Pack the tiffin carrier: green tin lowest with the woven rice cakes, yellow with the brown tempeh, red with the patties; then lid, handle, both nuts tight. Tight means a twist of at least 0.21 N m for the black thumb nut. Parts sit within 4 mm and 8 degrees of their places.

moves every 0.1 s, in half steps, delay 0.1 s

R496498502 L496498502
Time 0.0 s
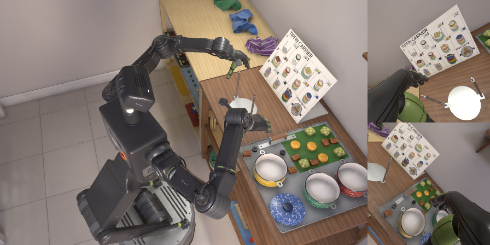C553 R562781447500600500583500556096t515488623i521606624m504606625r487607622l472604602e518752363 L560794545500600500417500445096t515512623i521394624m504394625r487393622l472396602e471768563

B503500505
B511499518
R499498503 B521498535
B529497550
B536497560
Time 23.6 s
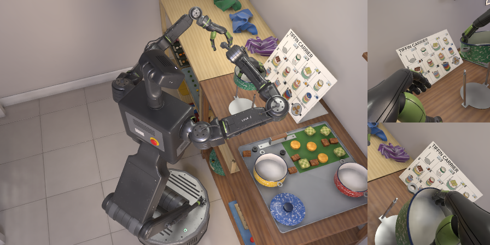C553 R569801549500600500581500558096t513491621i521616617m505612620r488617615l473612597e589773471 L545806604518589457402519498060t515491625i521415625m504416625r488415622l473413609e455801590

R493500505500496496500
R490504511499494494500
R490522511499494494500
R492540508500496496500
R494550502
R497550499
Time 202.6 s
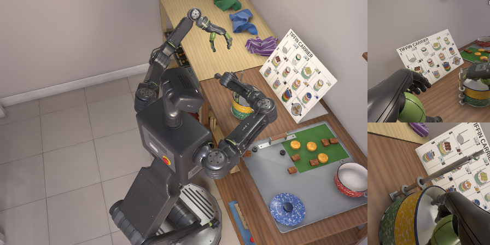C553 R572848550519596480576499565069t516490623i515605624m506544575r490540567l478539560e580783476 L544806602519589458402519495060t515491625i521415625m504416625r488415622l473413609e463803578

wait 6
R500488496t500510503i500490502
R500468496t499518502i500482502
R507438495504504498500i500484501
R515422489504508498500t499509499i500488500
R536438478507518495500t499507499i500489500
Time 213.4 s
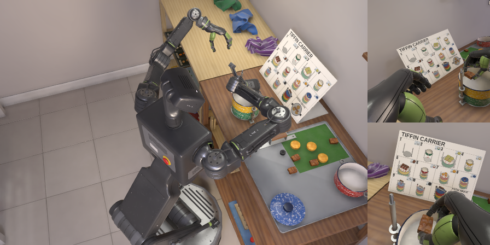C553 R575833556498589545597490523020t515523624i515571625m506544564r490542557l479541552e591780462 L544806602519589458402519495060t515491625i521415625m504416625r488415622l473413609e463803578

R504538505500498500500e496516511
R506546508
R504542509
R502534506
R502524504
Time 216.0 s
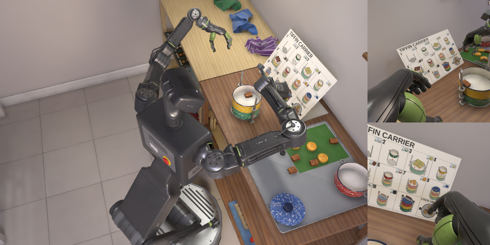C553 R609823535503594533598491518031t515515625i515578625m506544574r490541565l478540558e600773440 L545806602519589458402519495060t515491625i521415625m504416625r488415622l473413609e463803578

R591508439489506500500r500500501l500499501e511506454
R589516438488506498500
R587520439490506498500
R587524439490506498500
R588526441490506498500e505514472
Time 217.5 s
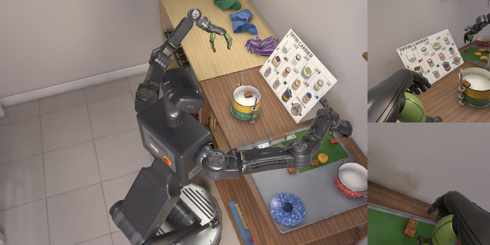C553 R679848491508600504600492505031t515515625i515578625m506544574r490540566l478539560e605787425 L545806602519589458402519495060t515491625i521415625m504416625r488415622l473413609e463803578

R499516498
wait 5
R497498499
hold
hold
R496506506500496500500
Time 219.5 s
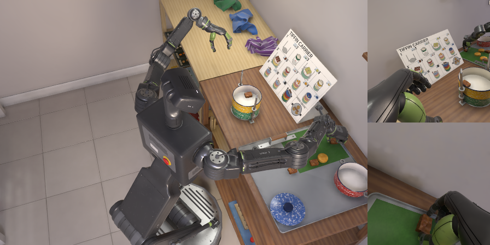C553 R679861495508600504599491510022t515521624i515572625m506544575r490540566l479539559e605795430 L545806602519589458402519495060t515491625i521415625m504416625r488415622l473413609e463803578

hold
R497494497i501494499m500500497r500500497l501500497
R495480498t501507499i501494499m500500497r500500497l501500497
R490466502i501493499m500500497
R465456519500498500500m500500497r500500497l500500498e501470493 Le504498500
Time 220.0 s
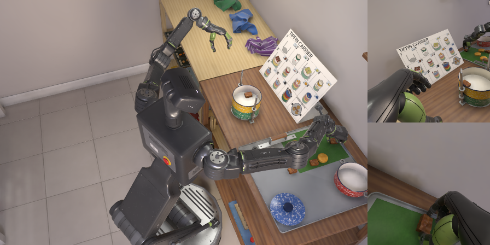C553 R678860495508600504599492510020t515522624i515571625m506544570r490540562l479539556e605794429 L545806602519589458402519495060t515491625i521415625m504416625r488415622l473413609e463803578

R438454533500496500500e500466489
R420456541500494500500t500507499m500500497r500501498l500501498e499466494
R411460547500494500500e498468505
R406466549500494500500
R405462552500494500500m500501498r499501499l500501499
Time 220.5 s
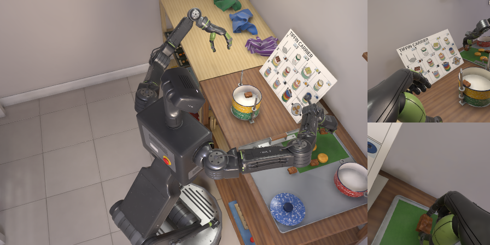C553 R662850504509600505599491513020t515523624i515571625m506544566r490541559l479540553e605786427 L545806602519589458402519495060t515491625i521415625m504416625r488415622l473413609e463803578

R407464553499494503500
R408466555499494503500e491476541
R408466555500494500500e488472544
R408466555500494500500
R411466556500494500500
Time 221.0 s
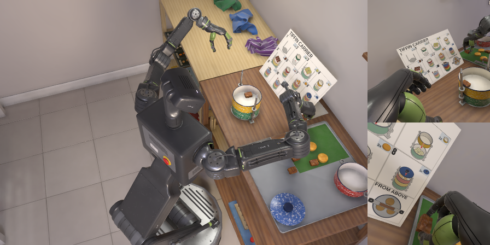C553 R637840518508600505598491519020t515523624i515571625m506545564r490542558l479541552e603779434 L545806602519589458402519495060t515491625i521415625m504416625r488415622l473413609e463803578

R411466556500494500500
R408470555501494502500e477478558
R408472555501494502500
R407476553500494500500
R405482552498494501500
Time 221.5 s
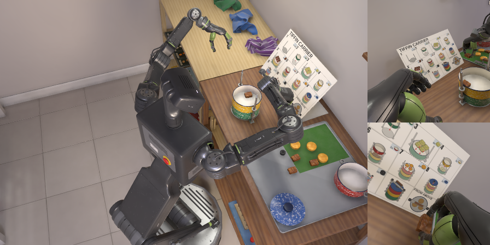C553 R612833533508600506597491524020t515523624i515571625m506545564r490542558l479541552e598774448 L545806602519589458402519495060t515491625i521415625m504416625r488415622l473413609e463803578

R404488550500494500500
R403496548500494500500e457492566
R410500543500494500500
R420500537
R440502523501498502500
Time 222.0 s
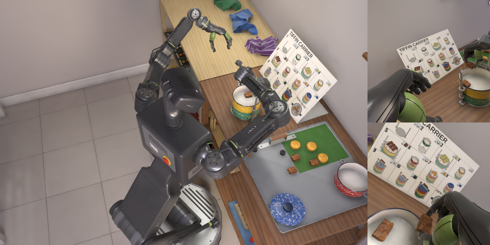C553 R586831547508600506595491529020t515523624i515571625m506545564r490542558l479541552e587772465 L544806602519589458402519495060t515491625i521415625m504416625r488415622l473413609e463803578

R462502514501498502500
R485502504
R495500498500498500500
hold
hold
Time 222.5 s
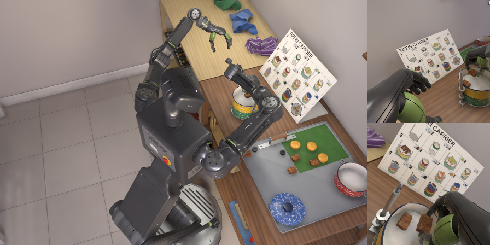C553 R577832551507600506595492531020t515523624i515571625m506545564r490542558l479541552e583773470 L545806602519589458402519495060t515491625i521415625m504416625r488415622l473413609e463803578

hold
hold
hold
R503498497
hold
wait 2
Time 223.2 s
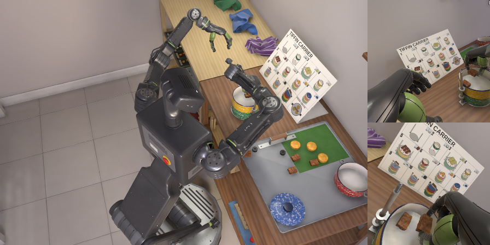C553 R577832551507600506595492531020t515523624i515571625m506545564r490542558l479541552e583773470 L545806602519589458402519495060t515491625i521415625m504416625r488415622l473413609e463803578

R500510496
R503522497t501507499r500501499
R506538498
R506546499502500499500
R506544498e498522510
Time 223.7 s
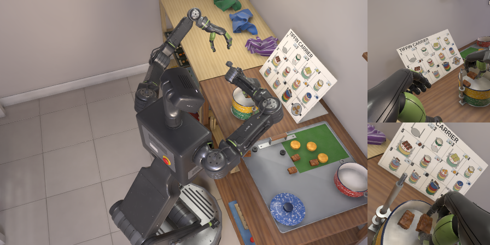C553 R578838551507600506595492531020t515523624i515571625m506545564r490542557l479541552e584776471 L544806602519589458402519495060t515491625i521415625m504416625r488415622l473413609e463803578

R506534498
R504524498
R504518498t501505499i500495499
R503510497t500502500i500498500
R501506497t500499500i500501500
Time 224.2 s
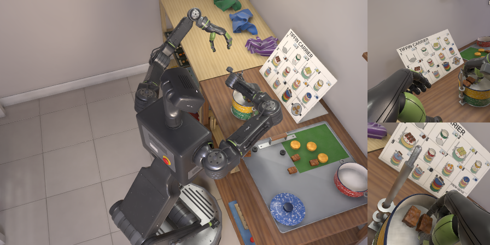C553 R579846551507600506595491531021t516522624i515571625m506545564r490542557l479541552e584781472 L544806602519589458402519495060t515491625i521415625m504416625r488415622l473413609e463803578

Rt500497500i501503500
Rt500497500i500503500
Ri500502500
Rt500498500m500499503r500500502l500500502
R498494496m500500506
R498480496m500499507r500498506l500498505
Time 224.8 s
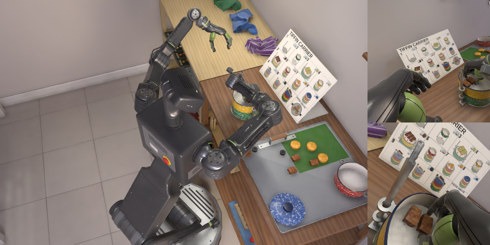C553 R579847551507600506595491531026t516519624i515575625m506544565r490542558l478541553e584781472 L545806602519589458402519495060t515491625i521415625m504416625r488415622l473413609e463803578

R498460496m500500506
R493438494m500500504r500500503l500500503
R485426489499502498500t500497500i500503500r500500502l501500502e492458497
R459438470495504498500r500500502l501500502e486456502
R433460446488508498500i500503500m500500501e485466504
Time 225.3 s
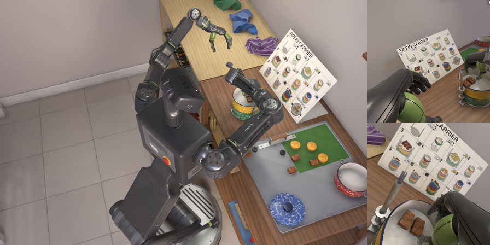C553 R578835550508600506595491530027t515518624i515575625m506544573r490541563l478540558e584775470 L545806602519589458402519495060t515491625i521415625m504416625r488415622l473413609e463803578

R425484426486510497500r500500502e487480506
R431498416483510496500e489486505
R455508404483510496500e494478496
R477512395483512496500e497454482
R501518391484512498500e503452471
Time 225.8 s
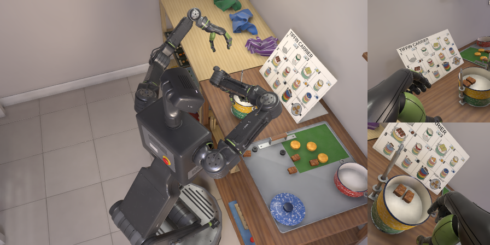C553 R561832528511599492597491523031t515515624i515578625m506544574r490541566l479539559e581764469 L544806602519589458402519495060t515491625i521415625m504416625r488415622l473413609e463803578

R515520389484512498500e517476464
R520522389484512498500e527494462
R521526391484512498500e520490465
R517530393483512496500e512486473
R515534393483510496500e514496477
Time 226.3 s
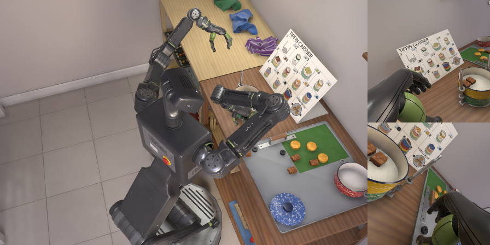C553 R565837501512597479598491515031t515515624i515578625m506544574r490541566l479539559e585760461 L545806602519589458402519495060t515491625i521415625m504416625r488415622l473413609e463803578

R514540405484510498500e520510481
R510544422488508498500
R505542452493506499500
R502534480
R501518493
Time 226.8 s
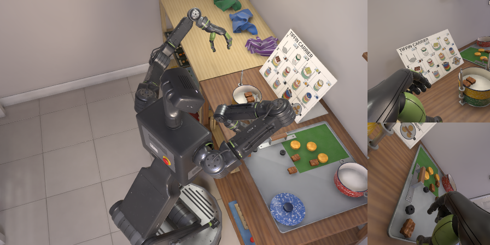C553 R568848479512594468599490508031t515515624i515578625m506544574r490541566l479539559e589763457 L545806602519589458402519495060t515491625i521415625m504416625r488415622l473413609e463803578

hold
hold
hold
R500508496500504500500
R502520495498508501500t500501500
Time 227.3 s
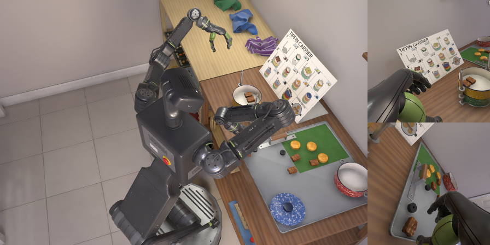C553 R568851479512594467599490507031t515515624i515578625m506544574r490541566l479539559e589765458 L544806602519589458402519495060t515491625i521415625m504416625r488415622l473413609e463803578

R501534493498508501500t500505500i500495500m500500499r500500499l500500499
R501542493500506500500t500503500i500497500m500499500r500499500l500500501
R500536496t500504500i500496500m500500499r500500499l500500499
R499526498502502499500t500504500i500496500m500500501r500500501l500500501
R499516498i500496500
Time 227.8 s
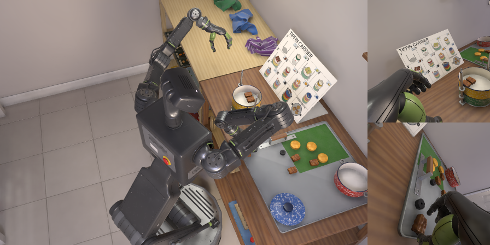C553 R568860478510593466600490502024t516520624i515574625m506544574r490540566l478539559e590773461 L545806602519589458402519495060t515491625i521415625m504416625r488415622l473413609e463803578

R499508498t500504500i500496500
Rt501504500i500496500
Rt501504500i500501500
Ri500496499m500500499r500500499l501500499
Rt502507499i501493499m500500497r500500497l501500497
R502500495i501492499
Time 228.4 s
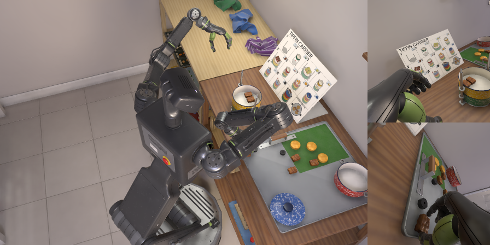C553 R568861478510594466600490502020t514522625i515571625m506544573r490540565l479539559e590773462 L544806602519589458402519495060t515491625i521415625m504416625r488415622l473413609e464803578

R501486497t502508499m500500497r500500497l501500497
R498470505i500493499m500500497r500500497l501500497
R489454531500496500500m500500497r500500497
R479444557500492500500t500504499i500496499m500500497r500500497l500500498
R475444574500490500500t499497501i499503501m500500499r500500499l500501500
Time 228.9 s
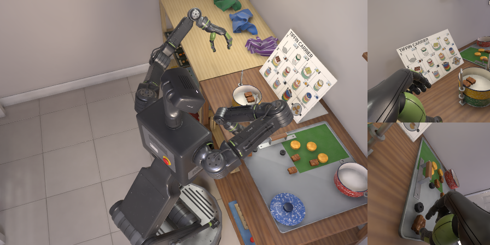C553 R567854483510594466599490504009t516530624i516564624m507544569r490540561l479539555e589769461 L545806602519589458402519495060t515491625i521415625m504416625r488415622l473413609e463803578

R483466551500492500500t499501501i499499501m500500506r500500505l500500505
Rt500502501i500499501
Rt500505500i501496500
R500498496t500505500i501495500l500500501
Rt499505500i500496500
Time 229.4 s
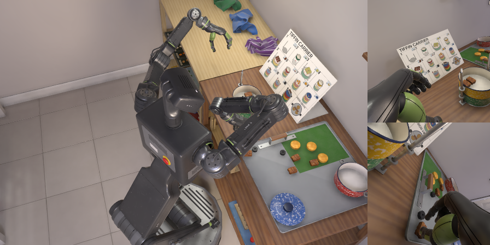C553 R564848491512593466599490508005t515533624i516562625m507544574r490540566l479539560e585766466 L545806602519589458402519495060t515491625i521415625m504416625r488415622l473413609e463803578

Rt500504500i500496500 L497498499
Rt500504500i500495500 L497498499
Rt500504500
Rt500501500i500499500
R510498493500498500500t500484500i499516500
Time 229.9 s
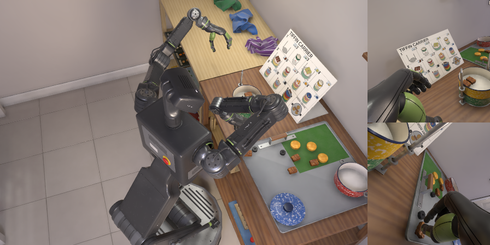C553 R564848492512593466599490508000t515539624i516555626m507544574r490540566l479539560e584766466 L544806602519589458402519495060t515491625i521415625m504416625r488415622l473413609e463803578

R525496487500496500500t500476500i499523500
R546494480500492500500
R566492472500488500500
R581490465500486500500
R591490463500484500500
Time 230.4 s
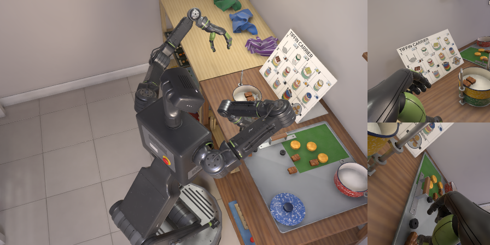C553 R576847488514593467598490515030t515516625i515578626m507544574r490540566l479539560e590764457 L544806602519589458402519495060t515491625i521415625m504416625r488415622l473413609e463803578

R595490462501482502500e533482399
R595488462503482501500
R595488462502482499500e529512385
R595492462500482500500e531546376
R595498462500484500500e527568375
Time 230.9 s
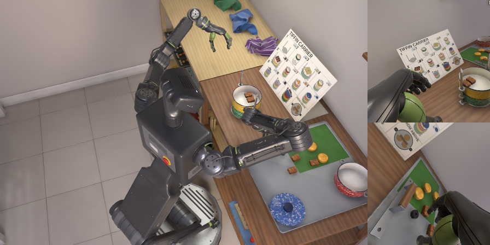C553 R604844478519594470594491533031t515515624i515578626m507544574r490540566l479539560e601765421 L544806602519589458402519495060t515491625i521415625m504416625r488415622l473413609e463803578

R595504462500484500500e515572383
R587512465502484499500e503568405
R574520470502486499500e497554427
R548524479e497534462
R520526491501496497500
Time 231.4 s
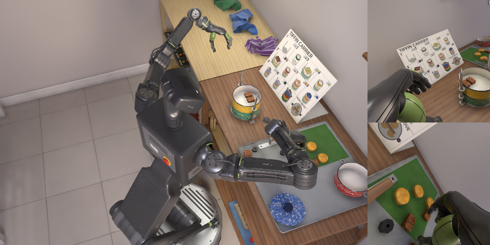C553 R626848470523594473589491544031t515515624i515578626m507544574r490540566l479539560e602780398 L545806602519589458402519495060t515491625i521415625m504416625r488415622l473413609e463803578

R502518499
R498506501
R497500499500500500500
hold
hold
hold
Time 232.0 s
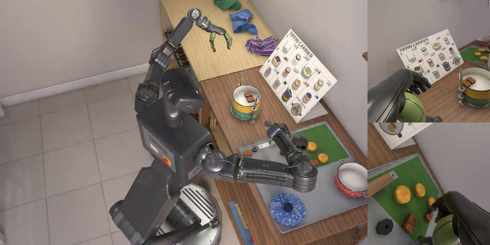C553 R626851470524593473589490545031t515515624i515578626m507544574r490540566l479539560e602781398 L545806602519589458402519495060t515491625i521415625m504416625r488415622l473413609e463803578

hold
R496498502
hold
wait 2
R503504501500504500500
R503516503500510500500t500502500i500499500
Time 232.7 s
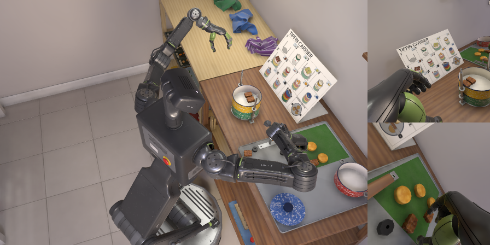C553 R626851470524593473589490544031t515515624i515578626m507544574r490540566l479539560e602781399 L545806602519589458402519495060t515491625i521415625m504416625r488415622l473413609e463803578

R504530505500512500500t500507499i500494499m500500499r500500499l500500499
R506540504500512500500t500501500i500499500m499500500r500500501l501500500
R503536503t500505500i500496500m500500499r500500499l500500499
R500528500i500496500m500500501r500500501l500500501
R498518496t500504500i500495500
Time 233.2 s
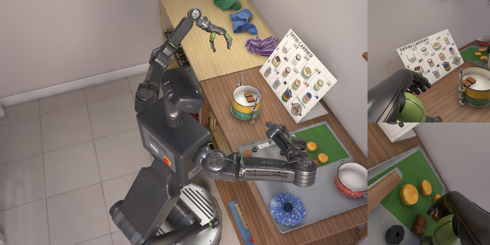C553 R627860472521594471593491537024t515520624i515574625m506544574r490540565l479539559e604784405 L545806602519589458402519495060t515491625i521415625m504416625r488415622l473413609e463803578

R499508498t500504500i500495500
Rt500502500i500498500
R499500498500502500500t501506499i501494499m500500497r500500498l500500498
Rt501507499r500500497l501500497
Rt501508499i501492499m500500497
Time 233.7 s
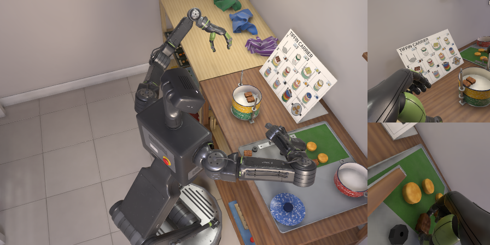C553 R628862471521594471593491536020t515522624i515571625m506544572r490540565l479539558e604786406 L544806602519589458402519495060t515491625i521415625m504416625r488415622l473413609e463803578

R497496499m500500497r500500497l501501497
R496484500m500500497r500500497
R492468501m500500497r500500497l500500498e498482501
R473452509m500500497r500500497l500500498
R450442519
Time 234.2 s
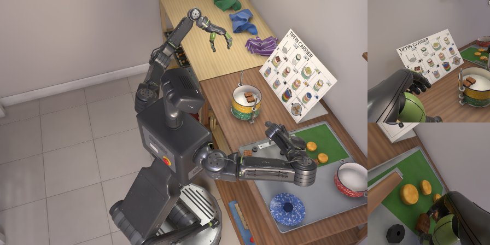C553 R626857472521594471593491536020t515523625i515571626m507544568r490540561l479540555e604784406 L545806602519589458402519495060t515491625i521415625m504416625r488415622l473413609e463803578

R429438528m500500497r500501498l500501498
R420440532
R417442534e498464557
R416444532m500501499r499501499l500501499e495462565
R416442532e491460569
